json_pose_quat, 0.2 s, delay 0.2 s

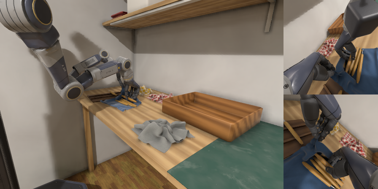R 542 25 797, -17 9 -98, 95 29 -14, 7, tips 17 35 125, 21 58 126, 4 56 125, -12 54 121, -28 53 110. L 558 121 852, 0 -12 -99, -83 56 -7, 0, tips 13 -43 124, 22 -51 126, 4 -51 125, -13 -47 122, -28 -49 109. Base. Camera 74 -766 1070, 56 78 -27, 81 -58 1
{"right": {"position": [0.542, 0.025, 0.797], "rotation": [0.094, -0.595, -0.798, 0.015], "gripper": 0.007, "thumb": [0.017, 0.035, 0.125], "index": [0.021, 0.058, 0.126], "middle": [0.004, 0.056, 0.125], "ring": [-0.012, 0.054, 0.121], "little": [-0.028, 0.053, 0.110]}, "left": {"position": [0.558, 0.121, 0.852], "rotation": [0.028, 0.466, -0.882, 0.056], "gripper": 0.000, "thumb": [0.013, -0.043, 0.124], "index": [0.022, -0.051, 0.126], "middle": [0.004, -0.051, 0.125], "ring": [-0.013, -0.047, 0.122], "little": [-0.028, -0.049, 0.109]}, "base": [0.000, 0.000, 0.000]}

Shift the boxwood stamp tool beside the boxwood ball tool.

{"right": {"position": [0.543, 0.014, 0.804], "rotation": [0.079, -0.595, -0.800, 0.022], "gripper": 0.000, "thumb": [0.017, 0.057, 0.117], "index": [0.020, 0.045, 0.121], "middle": [0.004, 0.051, 0.123], "ring": [-0.012, 0.052, 0.120]}, "left": {"position": [0.555, 0.125, 0.846], "rotation": [0.029, 0.472, -0.879, 0.056], "thumb": [0.020, -0.077, 0.106], "index": [0.019, -0.030, 0.116], "middle": [0.005, -0.042, 0.120], "ring": [-0.013, -0.046, 0.122]}}
